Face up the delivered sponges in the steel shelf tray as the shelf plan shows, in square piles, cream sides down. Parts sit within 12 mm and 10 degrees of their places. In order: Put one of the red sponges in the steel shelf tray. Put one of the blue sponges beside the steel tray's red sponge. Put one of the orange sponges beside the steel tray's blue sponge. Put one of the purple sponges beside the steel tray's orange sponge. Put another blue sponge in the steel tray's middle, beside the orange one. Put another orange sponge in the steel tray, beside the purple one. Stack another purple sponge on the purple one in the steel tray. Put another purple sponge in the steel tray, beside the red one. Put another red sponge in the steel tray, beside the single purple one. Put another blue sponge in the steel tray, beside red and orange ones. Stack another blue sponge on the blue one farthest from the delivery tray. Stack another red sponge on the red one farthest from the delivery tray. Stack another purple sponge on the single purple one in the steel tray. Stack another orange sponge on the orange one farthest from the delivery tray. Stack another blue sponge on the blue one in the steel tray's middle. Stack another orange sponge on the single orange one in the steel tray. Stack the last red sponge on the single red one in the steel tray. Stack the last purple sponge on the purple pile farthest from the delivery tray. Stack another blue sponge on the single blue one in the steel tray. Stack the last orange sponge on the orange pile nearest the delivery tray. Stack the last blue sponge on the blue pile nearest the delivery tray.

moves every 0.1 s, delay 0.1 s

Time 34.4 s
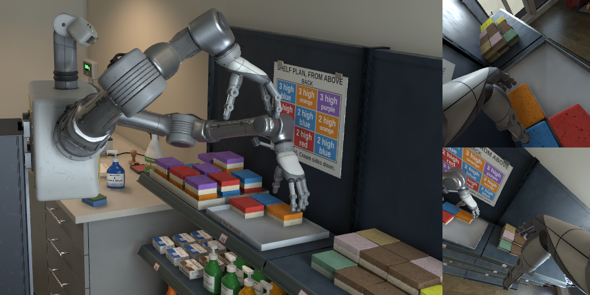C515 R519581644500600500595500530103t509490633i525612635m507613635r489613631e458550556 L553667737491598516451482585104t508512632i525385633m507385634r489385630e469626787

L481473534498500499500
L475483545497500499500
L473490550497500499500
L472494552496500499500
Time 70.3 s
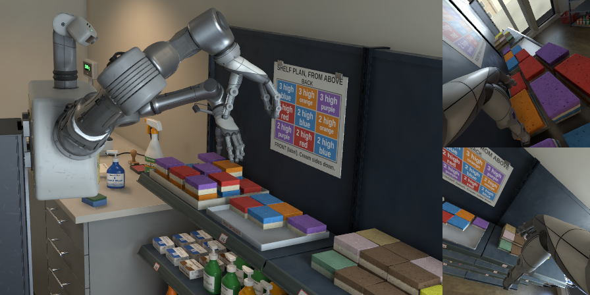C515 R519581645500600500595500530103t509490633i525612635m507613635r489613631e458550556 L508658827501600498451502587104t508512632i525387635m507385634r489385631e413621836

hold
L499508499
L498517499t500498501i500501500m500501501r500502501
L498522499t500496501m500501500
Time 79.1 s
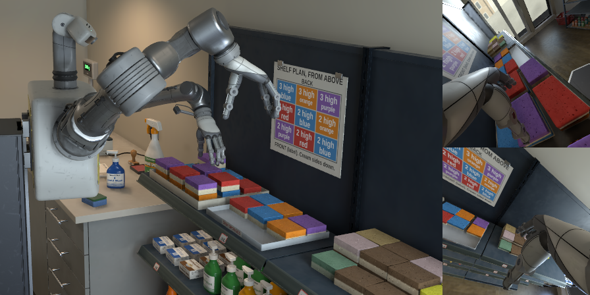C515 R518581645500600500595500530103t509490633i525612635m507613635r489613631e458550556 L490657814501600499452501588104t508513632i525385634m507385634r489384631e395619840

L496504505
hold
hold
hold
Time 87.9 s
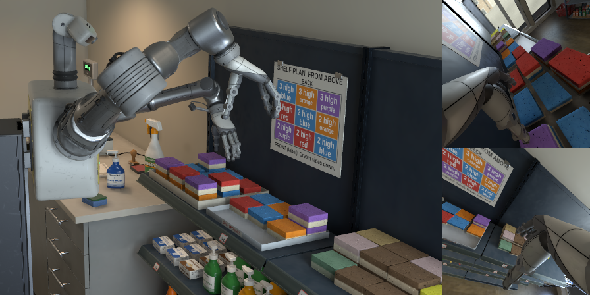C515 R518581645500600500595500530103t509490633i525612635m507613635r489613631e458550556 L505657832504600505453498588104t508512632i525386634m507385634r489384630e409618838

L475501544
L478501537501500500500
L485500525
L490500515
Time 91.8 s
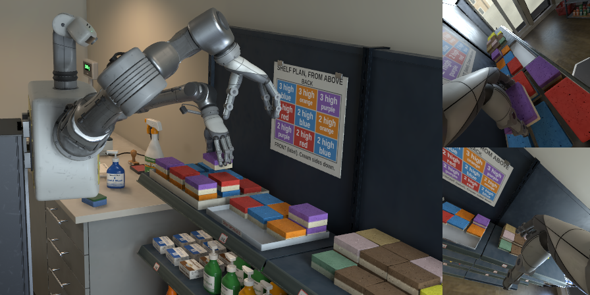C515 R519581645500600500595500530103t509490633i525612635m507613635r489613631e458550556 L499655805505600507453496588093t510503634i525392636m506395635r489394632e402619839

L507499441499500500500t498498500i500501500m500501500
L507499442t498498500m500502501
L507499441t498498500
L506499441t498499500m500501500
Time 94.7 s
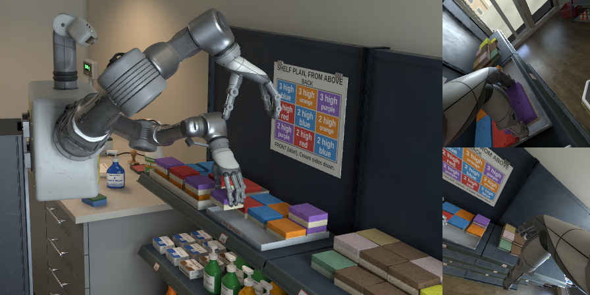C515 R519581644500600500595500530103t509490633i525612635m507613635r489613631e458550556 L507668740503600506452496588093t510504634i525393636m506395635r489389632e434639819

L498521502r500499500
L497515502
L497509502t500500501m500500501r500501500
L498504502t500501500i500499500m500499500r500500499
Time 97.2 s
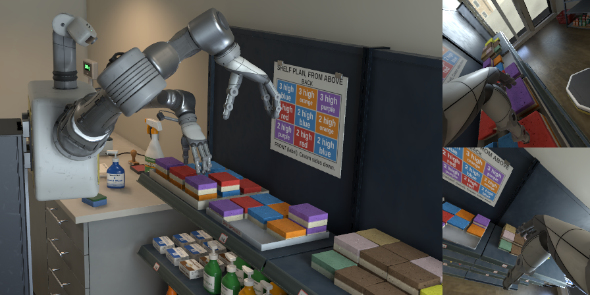C515 R518581645500600500595500530103t509490633i525612635m507613635r489613631e458550556 L477658792502600501451500587104t509512632i525386634m506385634r488384630e384615841

L482501530
L488503520
L493503510
hold
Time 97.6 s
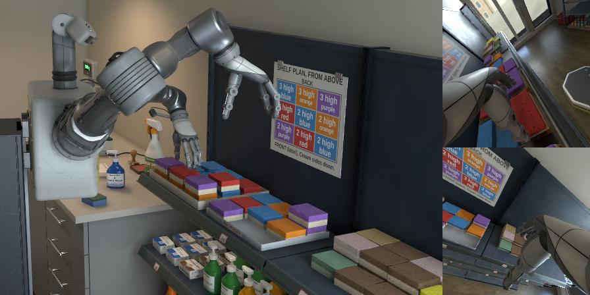C515 R518581645500600500595500530103t509490633i525612635m507613635r489613631e458550556 L470658805501600500450501586104t509512632i525386634m506385634r488384630e374608842

L498500500500500501500
hold
hold
L499508499
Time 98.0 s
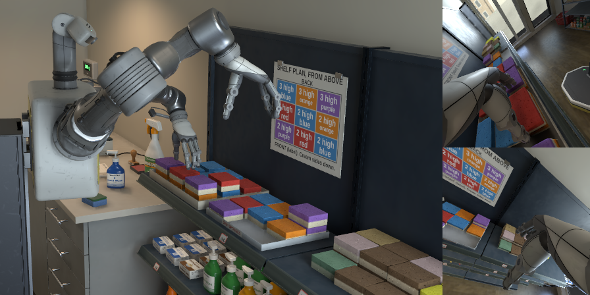C515 R519581645500600500595500530103t509490633i525612635m507613635r489613631e458550557 L470659806500600500450500587104t509512632i525386634m506385634r488384630e373608842

L499517499t500499501i500500501m500501501r500502501
L499522499i500499500m500499500r500503501
L499520500t500494502i500502501m500501501r500506501
L499515500t500498501i500502501m500501501r500501500
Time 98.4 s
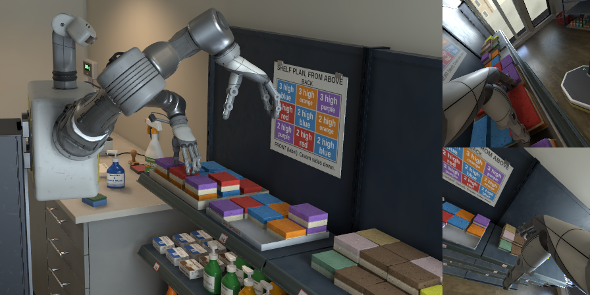C515 R518581645500600500595500530103t509490633i525612635m507613635r489613631e458550556 L470664806500600500450500587104t508512632i525385634m506386635r488386631e373612841

L499508499t501496501i500505502m500505501r500503500
L499503499t500501499i500501500m500506500r500503500
L499502499i500501500
Lt500494502i500503501m500499500r500503500
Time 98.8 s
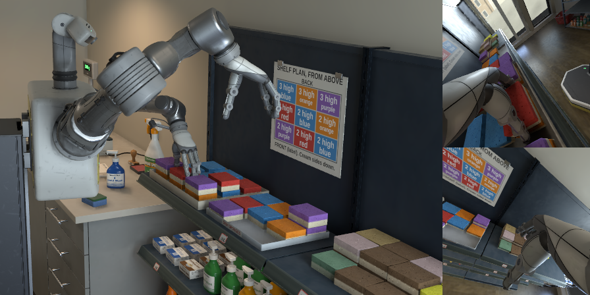C515 R518581645500600500595500530103t509490633i525612635m507613635r489613631e458550556 L470668806500600500450500587104t509512632i525386634m506390635r489390631e373614841

L499500500t501487504i500504501m500499500
L499494500t501487504
L499484499t500490503r500502500
L500470497t500492503r500503501
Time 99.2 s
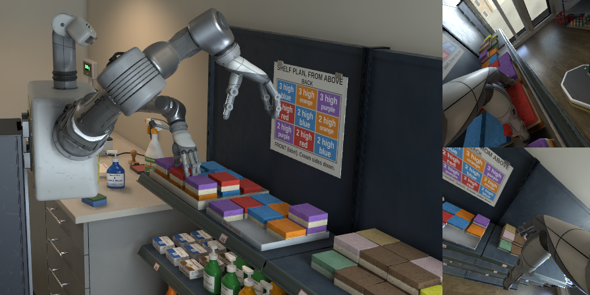C515 R519581645500600500595500530103t509490633i525612635m507613635r489613631e458550557 L470668806500600499450501587104t509510633i525388635m506390635r489392631e373614841

L502461493t500494502m500500501r500504501
L509466481t499495501i500499500r500504501
L517476468500501500500t499495501r500503500
L524490457t499495501
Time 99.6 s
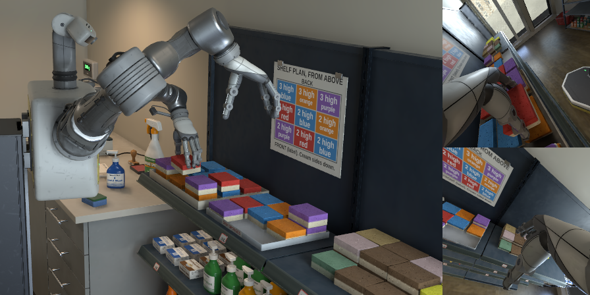C515 R518581645500600500595500530103t509490633i525612635m507613635r489613631e458550556 L471655803500600500450500586100t509507634i525392636m506390636r489393632e376608842

L528498451t500495501i500503501m500502500r500501500
L529503448t499495501
L528503447t499496501
L528504447t499496501
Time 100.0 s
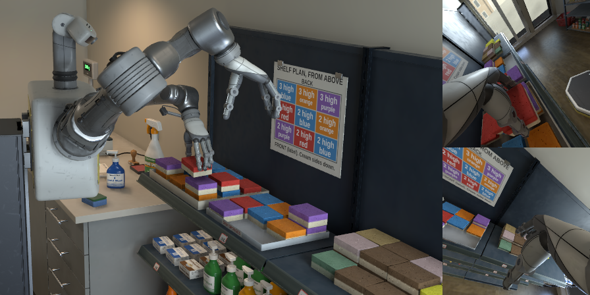C515 R519581645500600500595500530103t509490633i525612635m507613635r489613631e458550557 L482653784499600500451499587097t510504635i525391636m506392636r488393631e393617841

L528503447t499496501
L529504448t499496501
L529504448t499496501
L529504448t499496501
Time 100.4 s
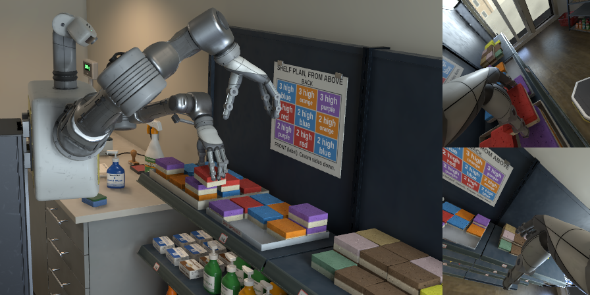C515 R518581645500600500595500530103t509490633i525612635m507613635r489613631e458550556 L492655765499600500451499587096t510504635i525392636m506392636r488393631e415626834

L529504448499501499500t499496501
L528504448t499497501
L528504448t499497501r500502500
L528504449500500499500t499497501
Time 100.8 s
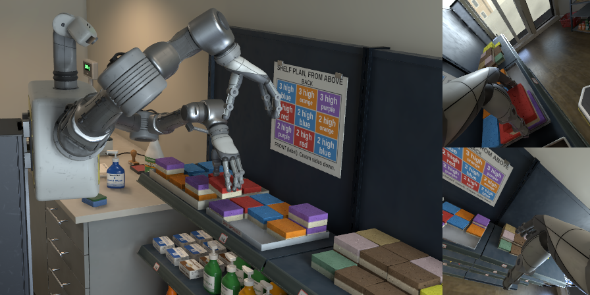C515 R519581645500600500595500530103t509490633i525612635m507613635r489613631e458550556 L506657741499600500452499587096t510504635i525392636m506392636r488393631e436632822

L528505450t499497501
L525509455t499497500r500502500
L520513464t499497500
L511515478t499496501
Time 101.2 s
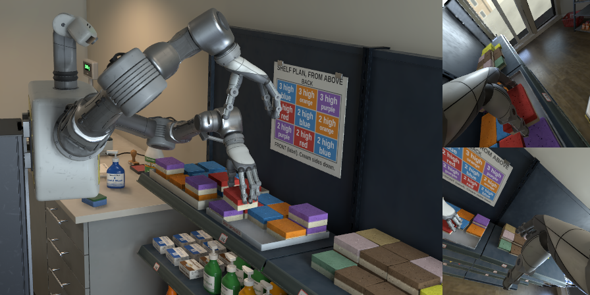C515 R519581644500600500595500530103t509490633i525612635m507613635r489613631e458550556 L518659721499600501452499588095t510504635i525392636m506392636r488394631e452635806

L504513491t499497501
L500508499t499498500r500502501
Lt499498500
Lt499497500
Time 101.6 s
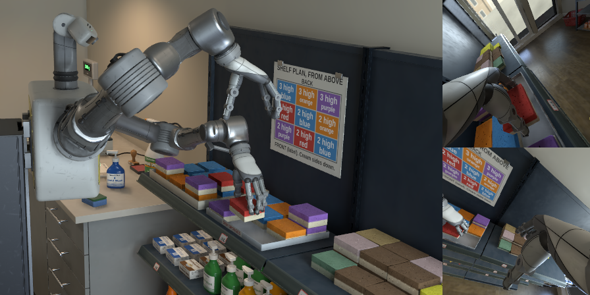C515 R519581644500600500595500530103t509490633i525612635m507613635r489613631e458550556 L521664714500600501452499587095t510503635i525392636m506392636r488394631e455638801

L499500500t499497500r500501500
Lt498499500
Lt498498500
L499500502498500501500t499498501i500501500m500501500
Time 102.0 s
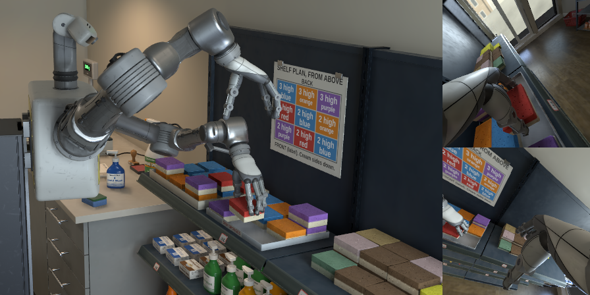C515 R519581644500600500595500530103t509490633i525612635m507613635r489613631e458550556 L521665714500600500452500587093t510502635i525393637m506392636r488395632e455638800

L500502503495499502500t499497500
L500509503495499503500t499498500
L500518502t499497500
L498523500t499498500i500502500
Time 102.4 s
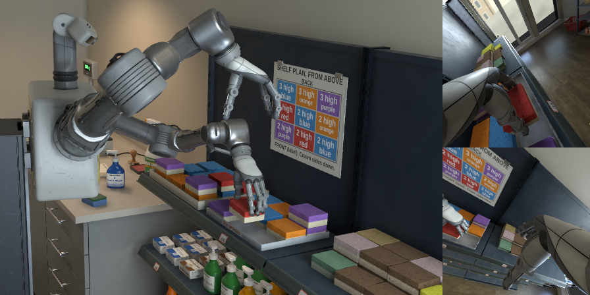C515 R519581644500600500595500530103t509490633i525612635m507613635r489613631e458550556 L522666715497600496451502587092t510501635i525393636m506393636r488395631e454640801

L497521499t499498500
L497516499t500499500i500501500
L496509500t500501500i500499500r500499500
L497504501m500499500
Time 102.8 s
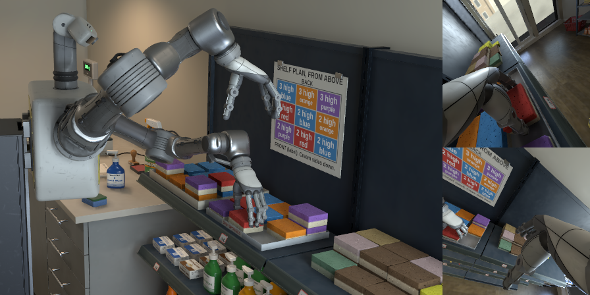C515 R519581644500600500595500530103t509490633i525612635m507613635r489613631e458550556 L521675714496600495451502587092t510501635i525394636m506393636r488395631e451644800

Lt500501500i500498500
L499500500t500501500m500498500r500498500
Lt500501500i500499500m500498500
L500498499503500501500t499504499i500497498m500495499r500496500
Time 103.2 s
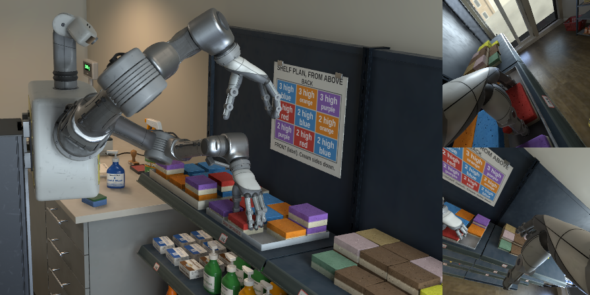C515 R519581644500600500595500530103t509490633i525612635m507613635r489613631e458550556 L521676714497600495451503587096t510503635i525391636m506392636r488394632e451645800

L500495498508499502500i500496498m500496499
L502493497513499503500t500503499i500496498
L504493498515500504500i500496498r500499500
L503494502512500503500t500499500i500496498
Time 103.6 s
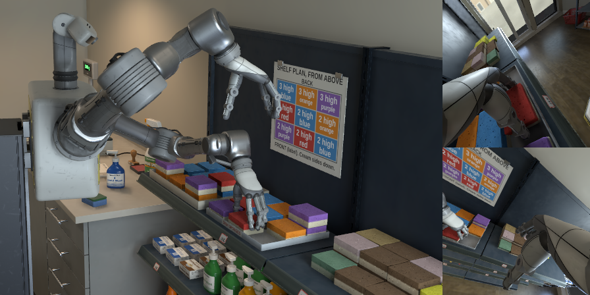C515 R519581644500600500595500530103t509490633i525612635m507613635r489613631e458550556 L521675714494600505450493586102t509507634i525391636m506387635r488390632e456641797

L498497508506500502500i500496498
L493499512i500495497
L492499513i500495496
L493499510i501495496
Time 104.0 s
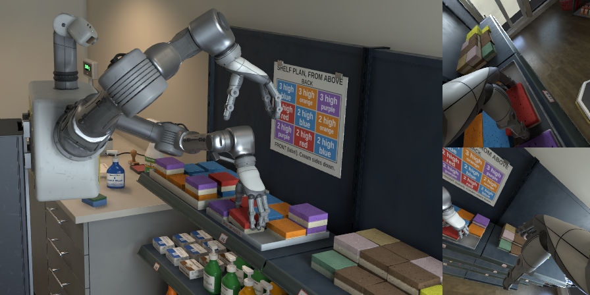C515 R519581644500600500595500530103t509490633i525612635m507613635r489613631e458550556 L522674716491598516450482585103t509507634i525390636m506387635r488389632e459636796

L495499506t500501500i501497498r500499500
L498495502t500503499i500499500m500499499r500496499
L500489500i500501502r500496499
L500480500t500503499
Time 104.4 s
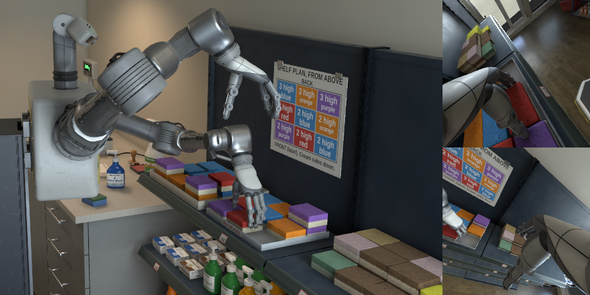C515 R519581644500600500595500530103t509490633i525612635m507613635r489613631e458550556 L520673719491598516451482585104t509508633i525385633m506387635r488388631e458636798

L498470503t500503499i500500501m500499500
L496467513499500499500
L495472528
L493482542498501499500
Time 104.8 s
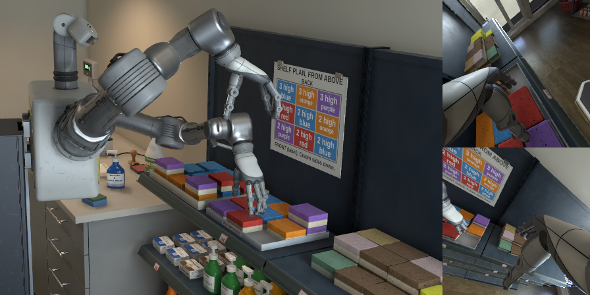C515 R519581644500600500595500530103t509490633i525612635m507613635r489613631e458550556 L520663720492598515450483585104t509511632i525385634m506386634r488385631e459631800

L492491551498501499500
L491498556497501499500
L491501557497501499500
L491501556498501498500
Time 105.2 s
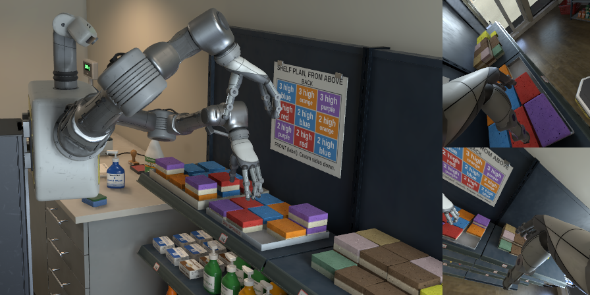C515 R519581645500600500595500530103t509490633i525612635m507613635r489613631e458550556 L518659740494599512451486586104t509512632i525386634m506385634r488385631e449628813

L491500556498500498500
L491500556498500499500
L491501556498500499500
L492501556498501499500
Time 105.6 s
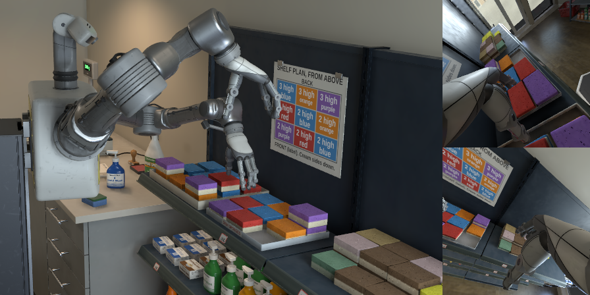C515 R519581644500600500595500530103t509490633i525612635m507613635r489613631e458550556 L515659762497600508452491587104t509512632i525386634m506385634r488385631e434626825

L492500556498501498500
L492500557498501498500
L491501556498500499500
L491501555498500499500
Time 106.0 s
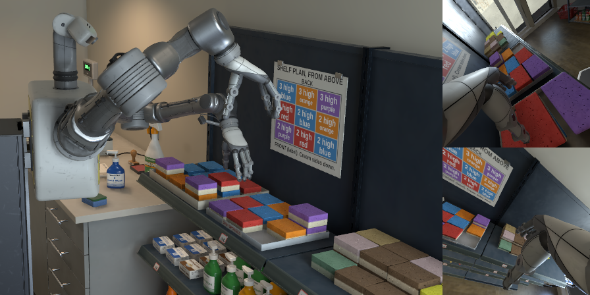C515 R519581645500600500595500530103t509490633i525612635m507613635r489613631e458550556 L513660786500600505453495588104t509512632i525386634m506385634r488385631e422623832

L491500555498501498500
L492500556498501498500
L492501556
L492505550499500499500
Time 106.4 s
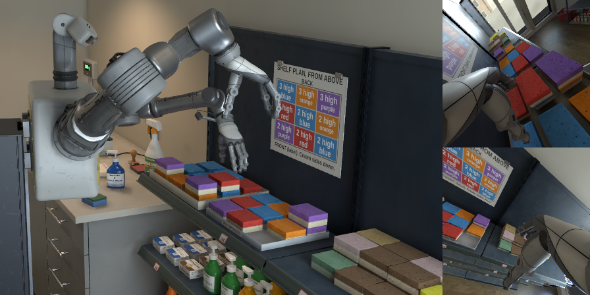C515 R518581645500600500595500530103t509490633i525612635m507613635r489613631e458550556 L510660809502600501454500589104t509512632i525386634m506385634r488385631e414621836

L493511541499500499500
L495514527499500499500
L497513513
L499509504
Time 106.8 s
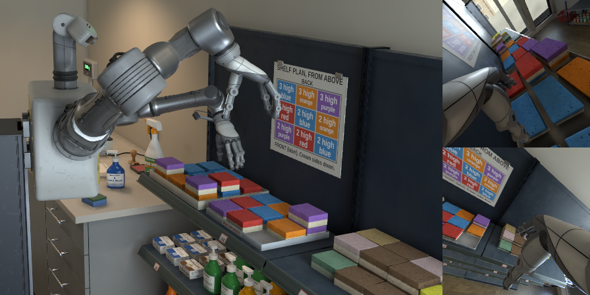C515 R519581645500600500595500530103t509490633i525612635m507613635r489613631e458550556 L508663825503600499454503589104t509512632i525386634m506385634r488385631e412621836

L499504500
hold
hold
L499499499
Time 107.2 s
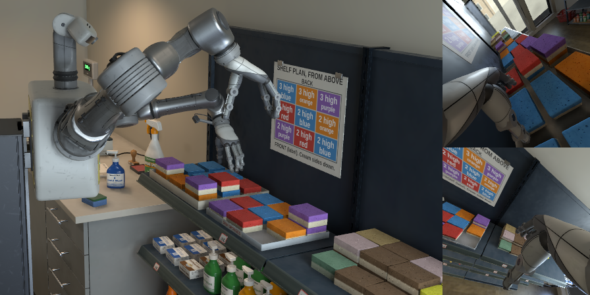C515 R519581645500600500595500530103t509490633i525612635m507613635r489613631e458550556 L508667827504600499454503589104t509512632i525386634m506385634r488385631e412622836

hold
hold
L500499498
L500499497
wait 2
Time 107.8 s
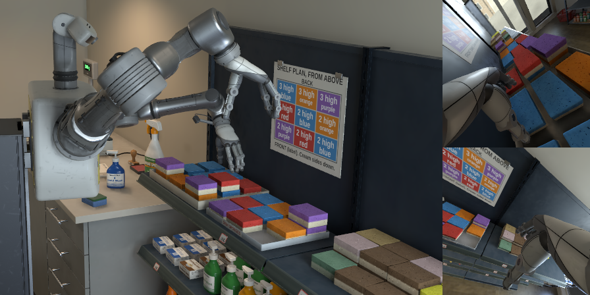C515 R519581645500600500595500530103t509490633i525612635m507613635r489613631e458550556 L508667827504600499454503589104t509512632i525386634m506385634r488385631e413622836

hold
L499492498
L499485495
L500480482501500500500
L501481468502500501500
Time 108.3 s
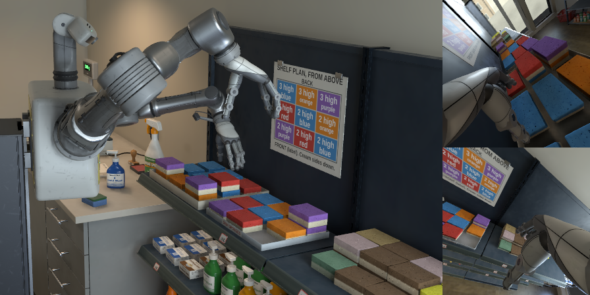C515 R519581645500600500595500530103t509490633i525612635m507613635r489613631e458550556 L508663826504600499454502589104t509512632i525386634m506385634r488385631e413621836

L503487454502500502500
L504495446502500502500
L504500441502500502500
L504501441502499502500
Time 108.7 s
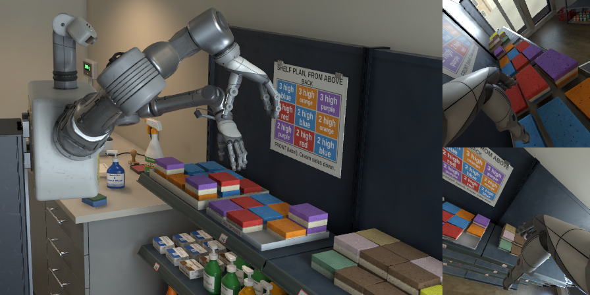C515 R518581645500600500595500530103t509490633i525612635m507613635r489613631e458550556 L510659807501600503454498589104t509512632i525386634m506385634r488385631e414621836

L504501441502499502500
L504501442502500501500
L503501442502500501500
L503501442502500502500
